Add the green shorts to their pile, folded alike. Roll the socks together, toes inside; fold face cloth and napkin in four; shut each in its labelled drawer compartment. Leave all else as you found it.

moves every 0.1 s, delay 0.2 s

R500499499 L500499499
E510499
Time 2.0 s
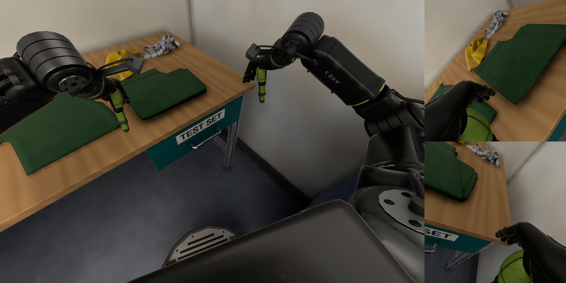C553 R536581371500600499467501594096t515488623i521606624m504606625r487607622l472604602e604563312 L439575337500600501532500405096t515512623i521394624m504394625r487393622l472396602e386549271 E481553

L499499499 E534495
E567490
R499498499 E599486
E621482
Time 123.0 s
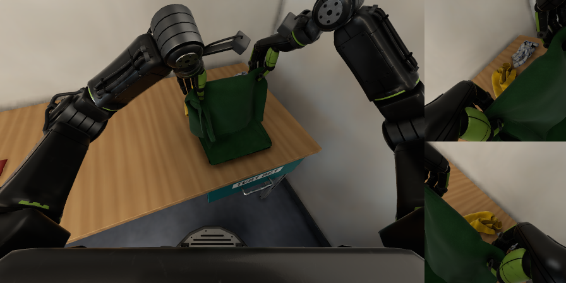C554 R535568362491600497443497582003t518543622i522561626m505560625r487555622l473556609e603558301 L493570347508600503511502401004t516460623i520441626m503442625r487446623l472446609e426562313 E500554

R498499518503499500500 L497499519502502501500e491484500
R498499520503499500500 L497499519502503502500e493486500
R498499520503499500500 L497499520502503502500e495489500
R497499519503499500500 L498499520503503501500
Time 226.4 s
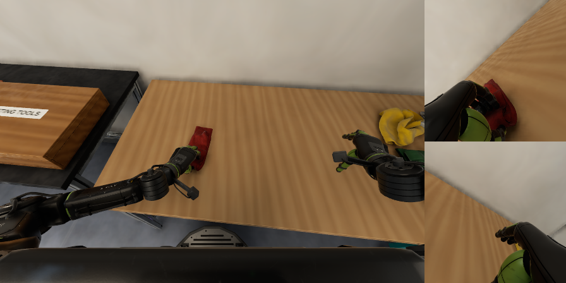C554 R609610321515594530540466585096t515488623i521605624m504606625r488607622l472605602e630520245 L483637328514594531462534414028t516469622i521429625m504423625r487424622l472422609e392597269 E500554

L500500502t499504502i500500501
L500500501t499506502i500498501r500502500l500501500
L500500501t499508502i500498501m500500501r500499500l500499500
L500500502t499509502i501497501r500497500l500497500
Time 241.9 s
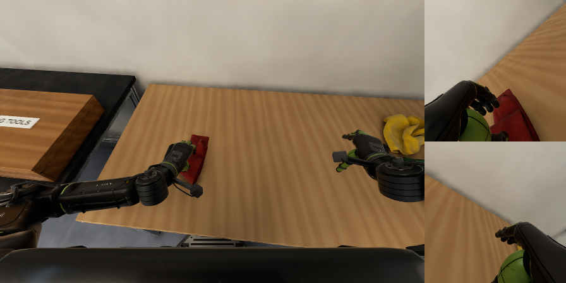C554 R609610321515594530540466585096t515488623i521605624m504606625r488607622l472605602e630520245 L480625326510593536475537411041t515481624i521425625m504425625r488424622l472423609e392593274 E500554

hold
hold
hold
L498500496499501500500t500502500i500499500m500499500r500499500l500498500
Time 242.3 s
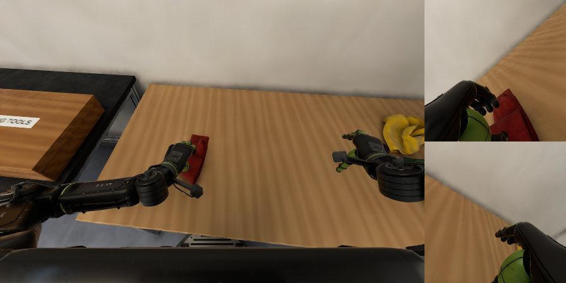C554 R609610321515594531540466585096t515488623i521605624m504606625r488607622l472605602e630520246 L481625325510593536475537411041t515481624i521425625m504425625r488424622l472423609e392593275 E500554

L497501491498503501500t500505500i500496500m500496500r500496500l500496500
L496503486497505501500
L495503483496506501500t500505500i500495500m500495500r500495500l500495500
L495503483495506501500
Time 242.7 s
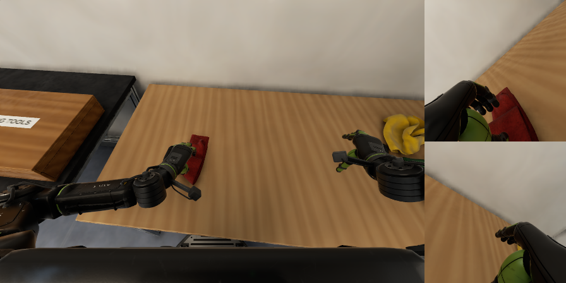C554 R609610321515594530540466585096t515488623i521605624m504606625r488607622l472605602e630520245 L480625324510593534472536411044t515483624i521424625m504423625r488423622l472421609e391592274 E500554

L496502485496506501500t500503500i500497500m500497500r500497500
L497502489497504501500
L497501493498503501500
L498500496
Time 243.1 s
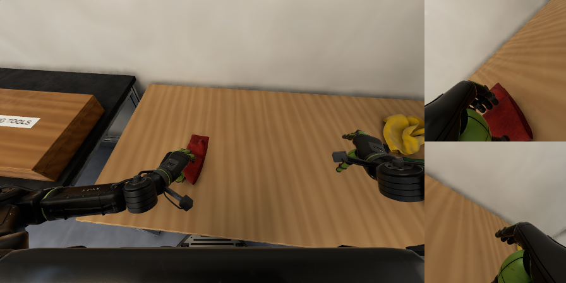C554 R609610321515594531540466585096t515488623i521605624m504606625r488607622l472605602e630520246 L479627317511596527464530412054t515488624i521419625m504419625r488418622l472416609e387589271 E500554

hold
hold
hold
L499506501
L499512503
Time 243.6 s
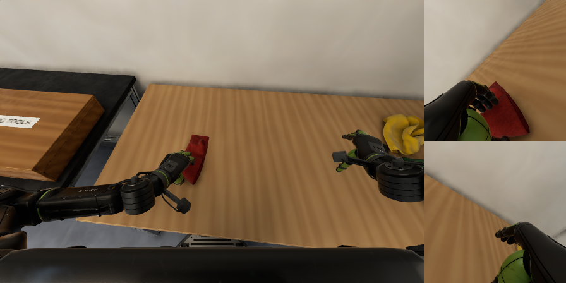C554 R609610321515594531540466585096t515488623i521605624m504606625r488607622l472605602e630520246 L478627315511596525461528412056t515489624i521418625m504418625r488417622l472416609e386588270 E500554

L499514503
L500514503
L501514503
L501513503e502502501
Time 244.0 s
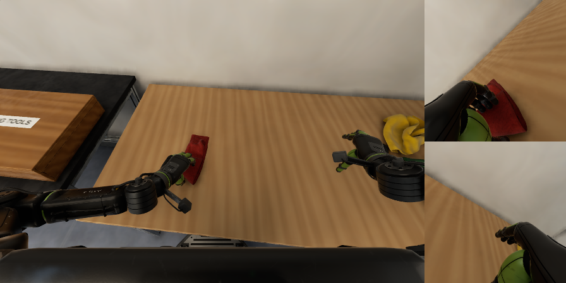C554 R609610321515594531540466585096t515488623i521605624m504606625r488607622l472605602e630520246 L478633316511596525461528412056t515489624i521418625m504418625r488417622l472416609e386589269 E500554

L500507502
hold
L499500499
Lt501500500
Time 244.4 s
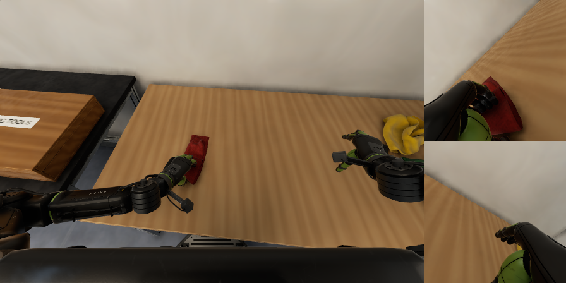C554 R609611321515594531540466585096t515488623i521605624m504606625r488607622l472605602e630521246 L478637317511596525461528412056t514489624i521418625m504418625r488417622l472416609e387591270 E500554

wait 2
L500500500t501496500i500502500m500501500r500506500l501506500
L500500501t501490500i500505500m500502500
L500500502t501481498i500510499m500505499
L501500502t501480497i500511499m500506499r500504500l500503500
L501500502t501483496i499510499m500507499r500505500l500504500
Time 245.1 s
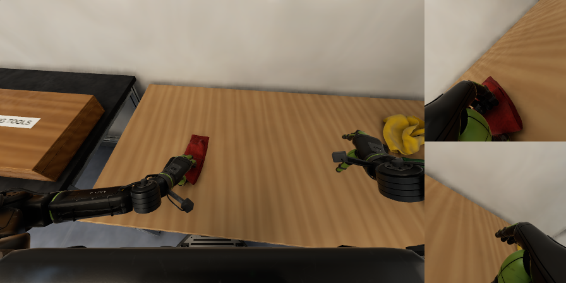C554 R609611321515594531540466585096t515488623i521605624m504606625r488607622l472605602e630521246 L479637317511596525461527412047t516482624i521421625m504419625r488422622l473421609e388591270 E500554

L500500502t500492499m500507500r500507500l500506500
L500500502t500500501i500503500r500507500l500507500
Lt499504501m500503500r500506500
L500500501t499506501i500499500m500501500r500502500l500502500
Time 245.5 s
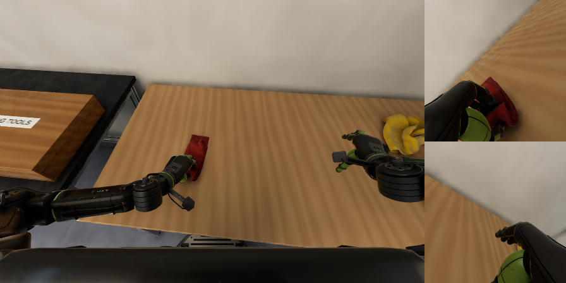C554 R609611321515594531540466585096t515488623i521605624m504606625r488607622l472605602e630521246 L479638319511596525461528412020t516464621i520432624m504427624r488428622l473426609e388591270 E500554

L500501502t499508502i500498501m500501501r500499500l500499500
Lt499509502i500497501r500497500l500497500
L500500501t500505502i500500501m500502501r500499500l500499500
L500500502t501494499i500503500m500501500r500504500l500504500
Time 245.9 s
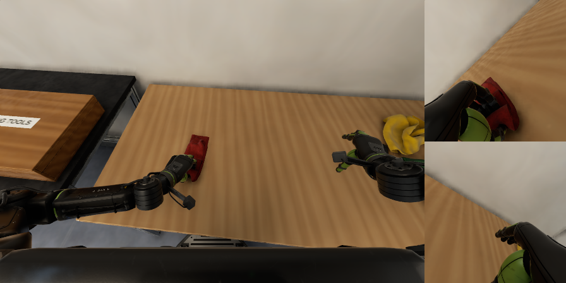C554 R609611321515594531540466585096t515488623i521605624m504606625r488607622l472605602e630521246 L479638319511596525461528412025t515470623i521432624m504429624r488431622l473430609e389591271 E500554

L500501502t501483496i500507498m500503499
L500501502t502474492i500512497m500506498r500505500l500505500
L500501502t502476491i500512496m500506498
L500501502t502482493i500511497m500506499r500503500l500502500
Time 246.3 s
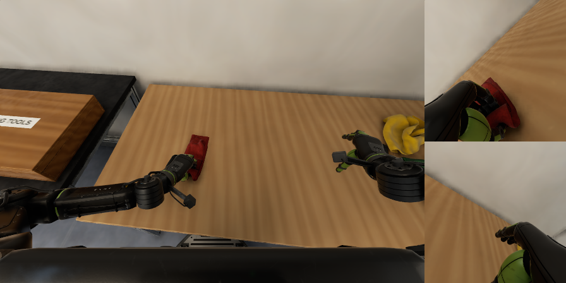C554 R609611321515594531540466585096t515488623i521605624m504606625r488607622l472605602e630521246 L480638320511596525461528412016t516465622i521435624m504432624r488434622l473432609e389591271 E500554

L500501502i499511497m500506499r500503500l500502500
Lt502484493i499512497l500502500
L500501502t502483492i499513496m500506499r500503500l500503500
L500502502t502482492i500513496r500503500l500503500
